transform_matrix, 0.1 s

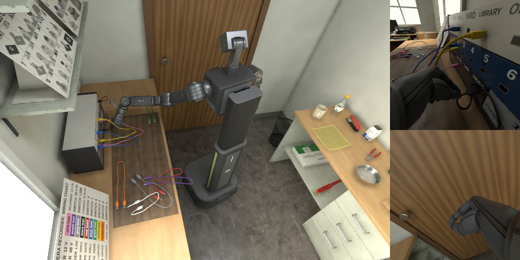R 500 -180 201, 56 74 -37, 76 -64 -11, 0, tips 10 36 103, 16 43 105, 5 36 58, -8 35 51, -18 33 46. L 368 690 79, 18 62 -76, 96 -27 0, 0, tips 12 -36 105, 15 -43 106, 5 -37 59, -8 -34 53, -18 -33 47. Base. Camera -759 769 1282, 53 -37 -76, -49 -87 8
right matrix: 0.324 0.759 0.564 0.500 0.219 -0.640 0.736 -0.180 0.921 -0.115 -0.374 0.201; gripper: 0.000; thumb: 0.010 0.036 0.103; index: 0.016 0.043 0.105; middle: 0.005 0.036 0.058; ring: -0.008 0.035 0.051; little: -0.018 0.033 0.046
left matrix: 0.211 0.962 0.176 0.368 0.735 -0.275 0.620 0.690 0.645 -0.001 -0.764 0.079; gripper: 0.000; thumb: 0.012 -0.036 0.105; index: 0.015 -0.043 0.106; middle: 0.005 -0.037 0.059; ring: -0.008 -0.034 0.053; little: -0.018 -0.033 0.047
base: 0.000 0.000 0.000

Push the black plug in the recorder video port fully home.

right matrix: 0.324 0.759 0.565 0.500 0.219 -0.641 0.736 -0.180 0.921 -0.115 -0.373 0.201; thumb: 0.011 0.038 0.102; index: 0.017 0.040 0.104; little: -0.018 0.033 0.047
left matrix: 0.211 0.961 0.178 0.363 0.735 -0.276 0.620 0.696 0.645 0.000 -0.764 0.076; thumb: 0.015 -0.056 0.098; index: 0.018 -0.026 0.099; middle: 0.005 -0.037 0.056; ring: -0.008 -0.034 0.052; little: -0.018 -0.033 0.045
